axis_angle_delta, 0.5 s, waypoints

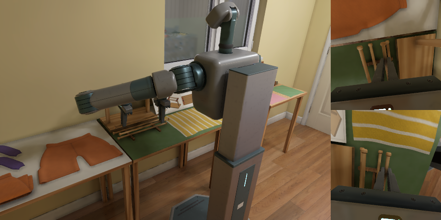R 480 65 849, 1 0 -100, -100 0 -1, 11. L 553 314 866, 22 -1 -97, 97 -1 22, 10. Base. Camera -695 867 1622, 73 -52 -44, -57 -82 2

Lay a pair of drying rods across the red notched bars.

right position: 5.4 0.2 15.7; rotation: -0.39 0.91 -0.12 0.2; gripper: 0.0
left position: 5.6 0.2 19.1; rotation: -0.35 0.93 -0.04 0.3; gripper: 0.0
base: 0.0 0.0 0.0
